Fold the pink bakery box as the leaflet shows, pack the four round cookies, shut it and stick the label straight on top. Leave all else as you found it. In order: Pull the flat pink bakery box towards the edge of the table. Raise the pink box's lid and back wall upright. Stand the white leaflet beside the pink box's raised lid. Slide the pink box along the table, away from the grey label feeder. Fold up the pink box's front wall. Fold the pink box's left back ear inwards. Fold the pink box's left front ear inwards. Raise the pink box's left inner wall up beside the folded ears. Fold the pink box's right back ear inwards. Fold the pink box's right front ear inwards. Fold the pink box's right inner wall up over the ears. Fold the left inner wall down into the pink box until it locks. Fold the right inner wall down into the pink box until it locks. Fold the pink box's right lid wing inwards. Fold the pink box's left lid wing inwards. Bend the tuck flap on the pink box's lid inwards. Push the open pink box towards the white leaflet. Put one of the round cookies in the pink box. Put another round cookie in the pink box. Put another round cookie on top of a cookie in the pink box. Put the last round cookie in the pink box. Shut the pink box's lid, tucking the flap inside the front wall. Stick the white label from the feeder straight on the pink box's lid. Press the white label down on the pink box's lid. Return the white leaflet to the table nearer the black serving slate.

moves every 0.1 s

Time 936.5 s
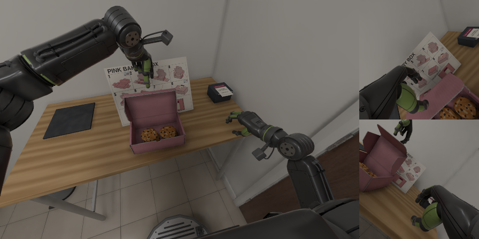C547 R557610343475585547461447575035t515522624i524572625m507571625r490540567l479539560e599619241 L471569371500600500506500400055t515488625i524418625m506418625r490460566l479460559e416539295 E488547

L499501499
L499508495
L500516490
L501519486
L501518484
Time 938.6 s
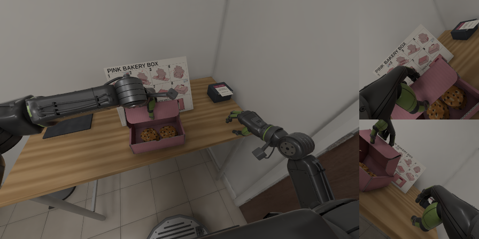C547 R557609344475585547461447575035t515522624i524572625m507571625r490540567l479539560e599619242 L474592353499598518506518402052t516487624i524419626m507421625r490460565l479460559e404552290 E488547

L499507492512500501500i500505500m500503500l500500498
L499507493511500500500t499496500m500506500r500499498l500500498
L498505496508500500500
hold
Lt500493499m499502499
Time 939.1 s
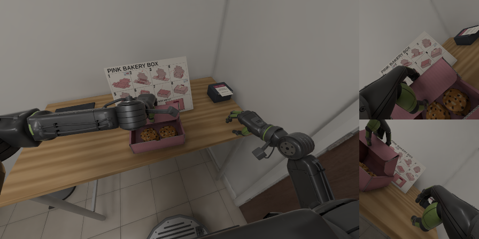C547 R557609344475585547461447575035t515522624i524572625m507571625r490540567l479539560e599619242 L474595351499594534505534406050t515487624i524420626m507423625r490459562l479460556e402556289 E488547

hold
L498502499502500501500
L500511491508500502500
L501521482514500503500e502517499
L502526479517500504500
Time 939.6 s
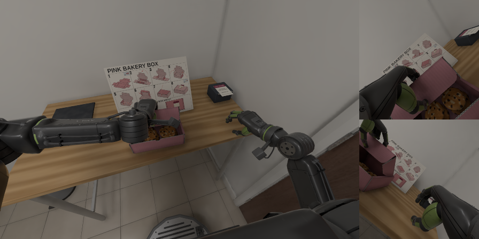C547 R557609344475585547461447575035t515522624i524572625m507571625r490540567l479539560e599619242 L475599347496590544504544410049t516485624i524420626m506423625r490459562l479460556e402560289 E488547

L502526481516500504500
L502525485514500503500
L501523488513500503500t499496500i499504499
L500521491512500503500e508519500
L500517493510500502500e509514501
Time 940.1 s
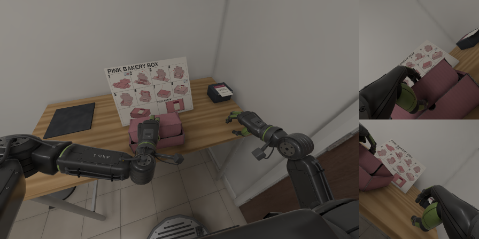C547 R557610344475585547461447575035t515522624i524572625m507571625r490540567l479539560e599619242 L476611341491575566501566425048t516485624i524421625m506423624r490459562l479460556e406573288 E488547

L500510496506500501500
hold
hold
Lm501504499
L498503500499500500500i500503500m501503500
L498502497493500499500i500501500m500501500
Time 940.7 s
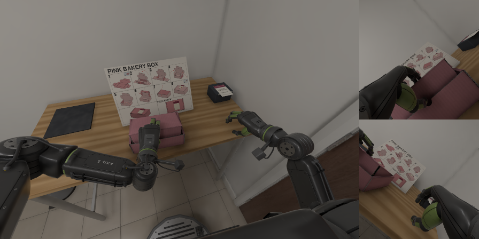C547 R557609344475585547461447575035t515522624i524572625m507571625r490540567l479539560e599619242 L477613340491572569501569428045t515481624i524420625m506422625r490459562l479460556e407575289 E488547

L497500494486500497500t500502500i500499500m499499500
L497499493484500495500t500505500i500497500m499497500
L497499492484500495500t499507500i500496500m500496500
L498500492485500496500e493488499
L499501493486501498500e496489500
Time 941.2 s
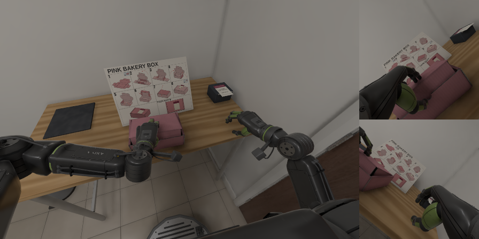C547 R557609344475585547461447575035t515522624i524572625m507571625r490540567l479539560e599619242 L476614336497588547505547412056t515485624i524414625m506415625r490459562l479460556e403571287 E488547

L500504494489500499500
L500506495492500499500m500503499
L500508495494500499500m499504499
L500509496495500499500
L500511497496500500500i500502500m500504499
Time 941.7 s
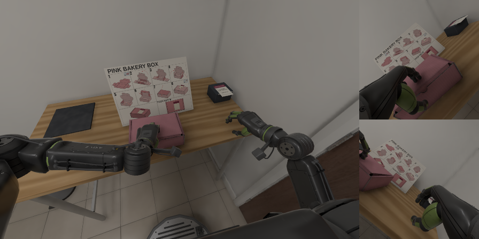C547 R557610344475585547461447575035t515522624i524572625m507571625r490540567l479539560e599619241 L477618333499594533505533406057t514487624i524414625m505415625r490459562l479460556e402571286 E488547

L500510498497500500500m500504500
L500506498i500502500
L499502498
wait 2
Lm500504501
hold
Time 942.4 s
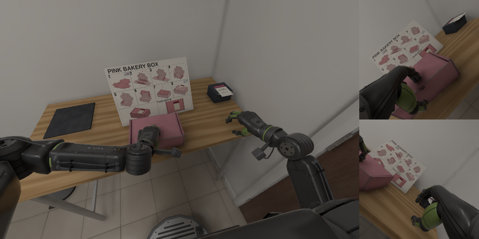C547 R557610344475585547461447575035t515522624i524572625m507571625r490540567l479539560e599619242 L477620333498595532505532405056t514487624i524416625m505416625r490459562l479460556e402572286 E488547

Lm501504501
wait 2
L499489498t501495501i500512500m501512500r500501504l500501504e499490502
L498475497498501500500
L491470499498503499500i500506500m500505500
L482475500497505499500t500496500i500503500m500503500
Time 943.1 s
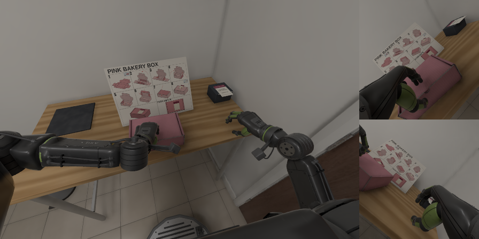C547 R557610344475585547461447575035t515522624i524572625m507571625r490540567l479539560e598619241 L475613332499596530503530405041t515482624i524427625m506427625r490460566l478461560e400567285 E488547

L470481503496509499500t500496500
L460486505495512500500t499500500i499500500m500500501
L452490507494514499500t500495499i499503499m500503499r500500499l501499499e458477453
L449491509494515499500t500499500i500501500m500501500r499500500e464477452
L448491510494515499500t500494499i500503500m500503499r500500499e472480456
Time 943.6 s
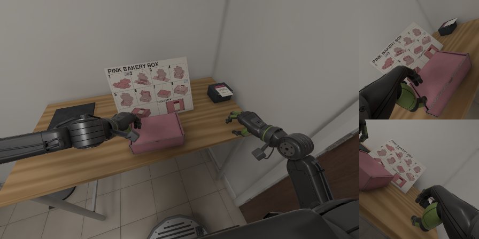C547 R558610344475585547461447575035t515522624i524572625m507571625r490540567l479539560e599619242 L454606335505598519482520404034t515478624i523429625m506429625r490460566l479461559e380555265 E488547

L448491510494515499500t501490499i500504500m500504499r500500497l500500497
L448490510494515499500t500501500i500499500m500499500r500500501l500500501
L451491509494514499500r500500501
L469493506497509499500l500500502
L490497501499504500500
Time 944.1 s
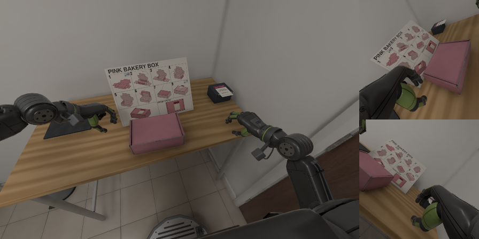C547 R558610344475585547460447575035t515522624i524572625m507571625r490540567l479539560e599619241 L429602340510599507459511409034t515477624i523428625m506429625r490460566l479461560e374550251 E488547

hold
hold
hold
hold
hold
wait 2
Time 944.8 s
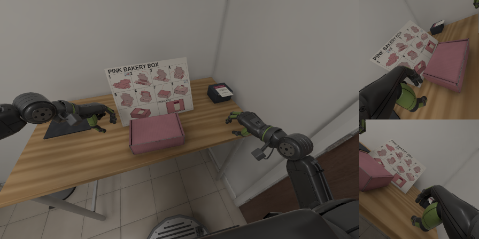C547 R558610344475585547461447575035t515522624i524572625m507571625r490540567l479539560e599619241 L429602340509599507458510410035t515478624i523428625m506429625r490460566l479461560e374550251 E488547

R507501517504502502500t500496500i500504500m500505500 L501499498
R514503536507503504500
R517504543509503504500
R517503543509504503500e495506524
R516503542509504504500e494506525
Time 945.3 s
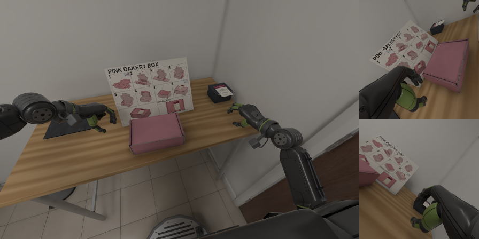C547 R564611362473577558467437570043t515518624i524575625m507576625r490540567l479539560e597620250 L429602340509599507458510410035t515478624i523428625m506429625r490460566l479461560e374550251 E488547

R516503541509504504500 L500499499
R516503541509504504500
R516503542510504503500
R516504543510505503500
R516504542509505503500e489498532
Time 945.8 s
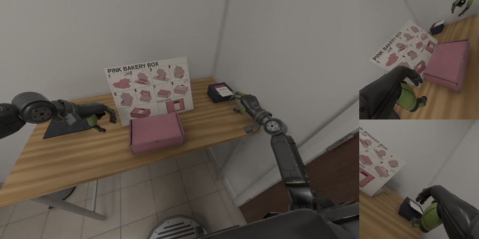C547 R572613386473564572477423560043t515518624i524575625m507576625r490540567l479539560e596619265 L429602340509599507458510410035t515478624i523428625m506429625r490460566l479461560e374550251 E488547

R516504542509504503500e479501536
R515503539509504503500e471501537
R508501523
R502499507502501500500
hold
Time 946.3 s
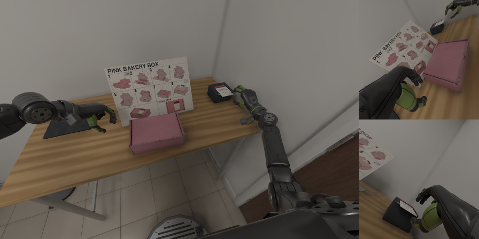C547 R578615402474555579483416552043t515518624i524575625m507576625r490540567l479539560e587619278 L429602339509599507458510410035t515478624i523428625m506429625r490460566l479461560e374550250 E488547

hold
hold
hold
hold
R500499499
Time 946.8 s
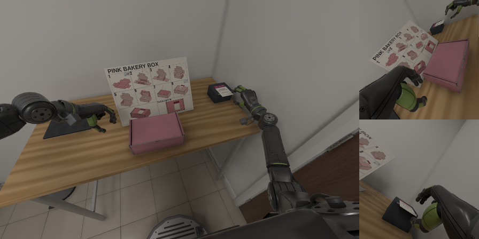C547 R578615402474555580483416552043t515518624i524575625m507576625r490540567l479539560e587619279 L429602340509599507458510410035t515478624i523428625m506429625r490460566l479461560e374550250 E488547

hold
R501499499
hold
R500499499
R498503504t500503500m500499500
R495510513t500507499i500497500m500497499r500500498l500500499
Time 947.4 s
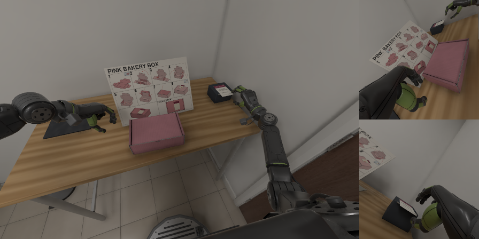C547 R578616403474555580483416552042t515518624i524575625m507576625r490540567l479539560e586619280 L429602340509599507458510410035t515478624i523428625m506429625r490460566l479461560e373550250 E488547

R492513519t500502500i500499500m500499500r500500499
R492511521t500506500i500497500m500497500r500500498
R492507520t500499500i500500501m500500501r500500501
R493503519t500505500i500497500m500497500r500500499
R496500514t500501500i500499500m500499500r500500501l500500501
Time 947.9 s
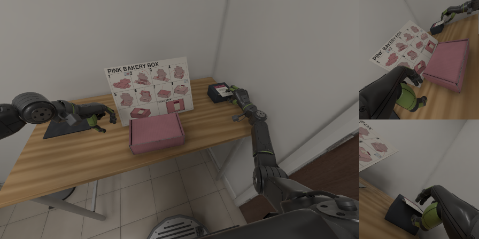C547 R573621414474555580483416552035t515523624i524573626m507573625r490540565l479539559e577616291 L429602339509599507458510410035t515478624i523428625m506429625r490460566l479461560e374550250 E488547

R498499506t500506499i500497499m500496499r500500499l500500499
Rt500497500i500499500m500499500r500500501l500500501
Ri500500501
Rt500495501i500501500
Rm500501500
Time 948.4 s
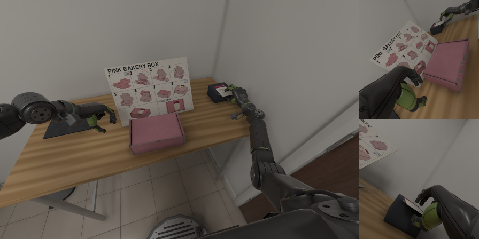C547 R573621416474555580483416552034t515522624i524571625m507571625r490540566l478539560e576615293 L429602339509599507458510410035t515478624i523428625m506429625r490460566l479461560e374550250 E488547

hold
R501498499
hold
R501498498
hold
hold
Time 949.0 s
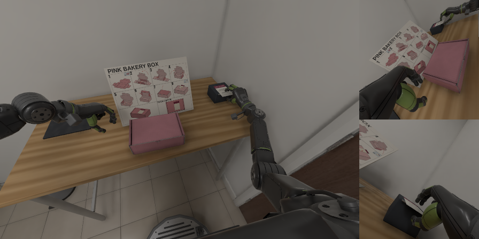C547 R573621416474555580483416552035t515522624i524572625m507572625r490540566l478539560e576615293 L429602339509599507458510410035t515478624i523428625m506429625r490460566l479461560e374550250 E488547

Rt500505500i500496500m500495500
hold
Rt500505500m500495500
Rt500504500i500496500m500495500
Rt500504500m500495500
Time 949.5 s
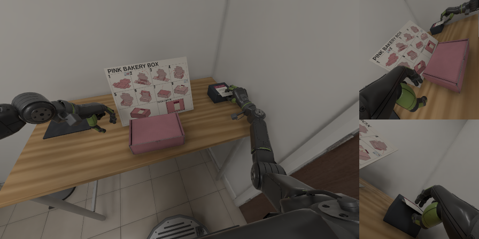C547 R573621416474555580483416552023t515528624i524566625m507565625r490540566l478539560e576615293 L429602339509599507458510410035t515478624i523428625m506429625r490460566l479461560e374550250 E488547

Rt500504500i500496500m500495500
Rt500504500i500496500m500495500
Rt500504500i500496500m500495500
Rt500504500i500496500m500495500
Rt499504500i500496500m500495500
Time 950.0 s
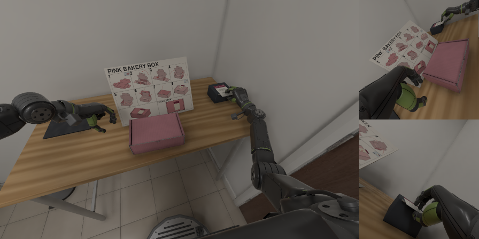C547 R573621416474555580483416552010t516534624i524561625m507557625r490540566l478539560e576615293 L429602339509599507458510410035t515478624i523428625m506429625r490460566l479461560e374550250 E488547

Rt499504500i500496500m500495500
Rt500504500i500496500m500495500
Rt500505500i500496500m500495500
Rt500505500i500496500m500499500
Rt500503499i500495500
